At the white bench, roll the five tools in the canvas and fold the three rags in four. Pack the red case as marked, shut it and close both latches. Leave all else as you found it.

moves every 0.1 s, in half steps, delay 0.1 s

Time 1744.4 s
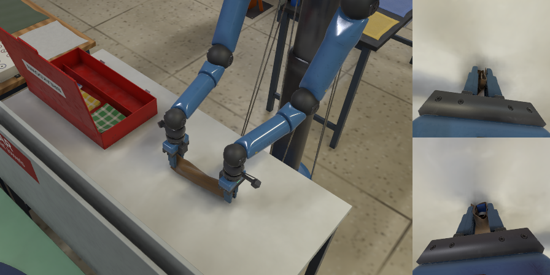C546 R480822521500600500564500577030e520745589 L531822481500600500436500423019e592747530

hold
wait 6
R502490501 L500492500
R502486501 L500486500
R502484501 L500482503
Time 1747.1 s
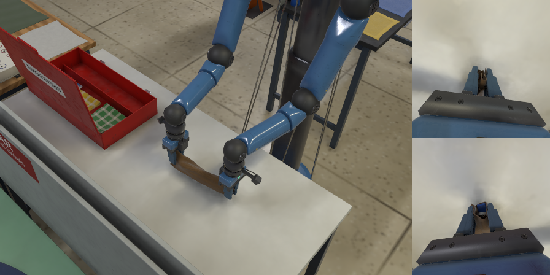C546 R480817521500600500564500577030e520745590 L530817481500600500436500423019e593748530

R503480505 L503480505
R505474507 L503474505
R507470508 L505470507502502501500
R508468509 L505468507
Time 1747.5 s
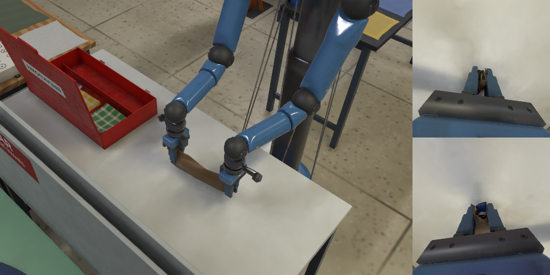C546 R480814522500600500564500576030e521746591 L531814481500600500436500423019e593748531

R508468509 L507468508
R510470510500502500500 L508472509
R512474514 L508474512
R515476517498502499500 L512474514501502498500
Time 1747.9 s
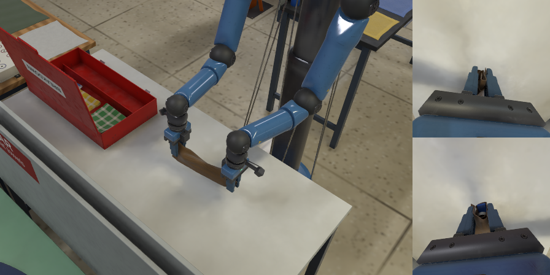C546 R482807524500600500565500576030e523747593 L532808483500600500435500424019e595749532

R516474515 L513474513
R514472514500502500500 L513474513500502500500
R515474517 L512474514
R515476517 L512476514500502500500
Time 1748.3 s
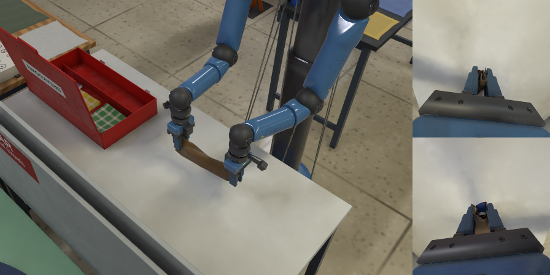C546 R485802527500600500566500575030e525749597 L535802485500600500435500424019e597750534

R514476514500502500500 L513476513
R516476515 L513476513502502501500
R515476517 L512478514
R516480518498502499500 L515480517500502500500
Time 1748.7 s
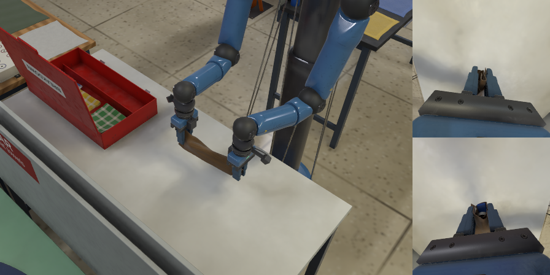C546 R488798531500600500567500574030e527751600 L537798488500600500434500425019e600751536

R519484521 L516482518
R519484521500502500500 L518484519501502498500
R518484522 L515486520
R518484519 L515486517502502501500
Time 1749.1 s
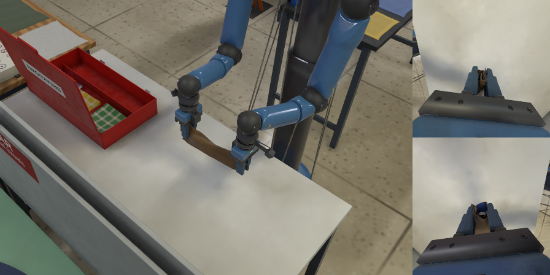C546 R492795535500600500568500573030e530752604 L540794492500600500433500426019e603752539

R518486517 L513486516
R514488514500502500500 L513488513500502500500
R510490510 L510490510
R505494507 L505494507
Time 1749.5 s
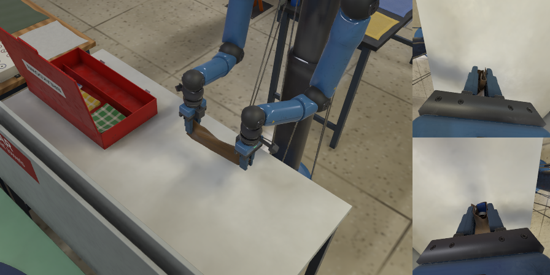C546 R495792539500600500569500573030e532753607 L543792495500600500432500427019e605753541

hold
R502496501
hold
hold
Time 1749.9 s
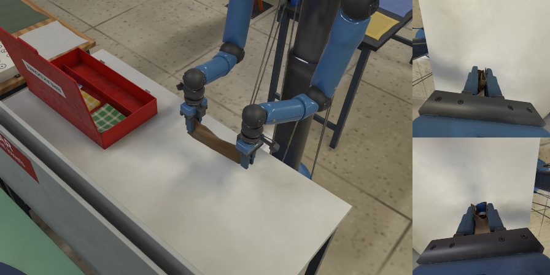C546 R496792539500600500569500573030e532753608 L544792496500600500432500427019e606753542

hold
B500498500
B500497500
B500496500
B500495500
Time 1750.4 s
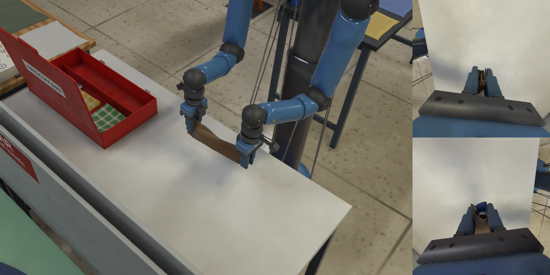C546 R496792540500600500569500573030e532753609 L543792496500600500432500427019e605753542

B500494500
B500493500
B500492500
B500491500
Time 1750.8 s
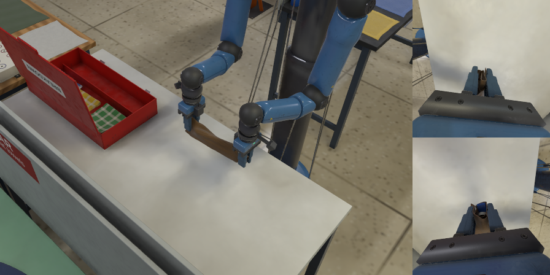C546 R494792542500600500569500573030e530753610 L541792498500600500432500427019e604753544

B500491500
B500491500
B500490500
B500490500
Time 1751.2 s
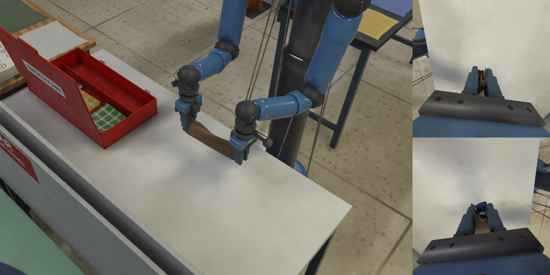C546 R491792544500600500569500573030e527753613 L538792500500600500432500427019e601753546

B499490499
B499490499
B500490500
B500490500
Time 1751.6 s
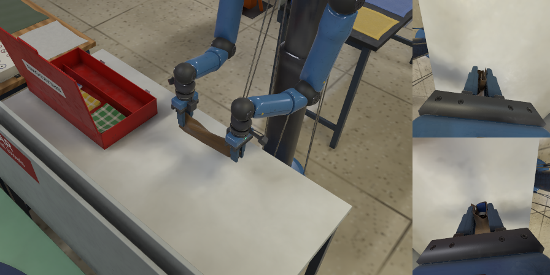C546 R487792548500600500569500573030e524753616 L535792504500600500432500427019e597753550

B500490500
B500491500
B500492500
B500492500
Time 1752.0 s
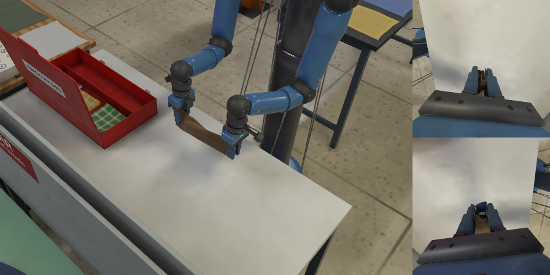C546 R484792551500600500569500573030e520753619 L532792507500600500432500427019e594753553

B500493500
B500494500
B500495500
B500496500
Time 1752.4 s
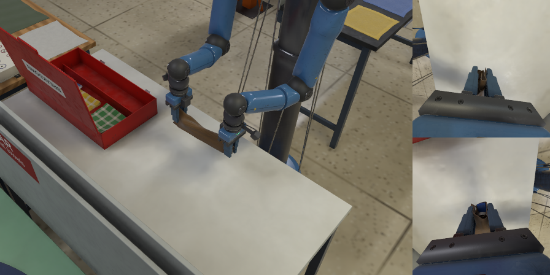C546 R482792553500600500569500573030e518753621 L529792509500600500432500427019e592753555

hold
B500499500
hold
B500499500
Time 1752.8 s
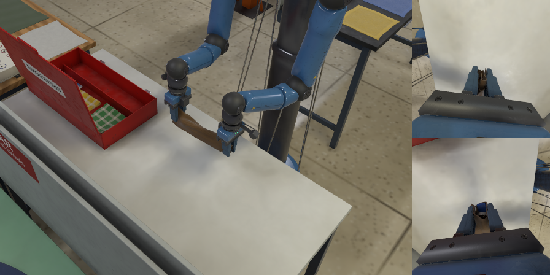C546 R481792554500600500569500573030e517753622 L528792510500600500432500427019e591753555

B500498500
B500497500
B500496500
B500494500
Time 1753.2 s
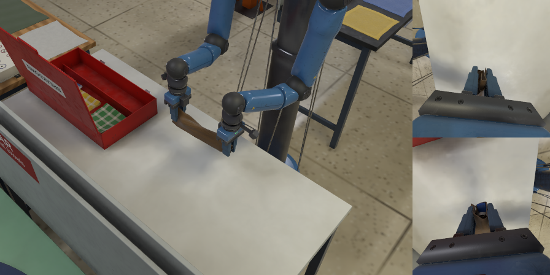C546 R480792554500600500569500573030e517753623 L528792510500600500432500427019e590753556

B500493500
B500493500
B500492500
B500491500
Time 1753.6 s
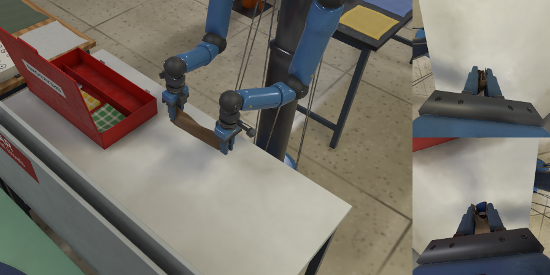C546 R478792556500600500569500573030e515753624 L526792512500600500432500427019e588753558

B500491500
B500491500
B500490500
B499490500
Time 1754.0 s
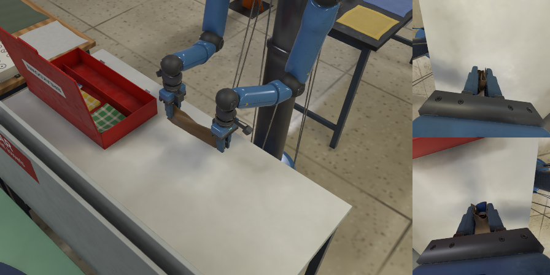C546 R475792559500600500569500573030e512753627 L523792515500600500432500427019e585753561

B499490499
B500490499
B500490500
R500496500 B500490500
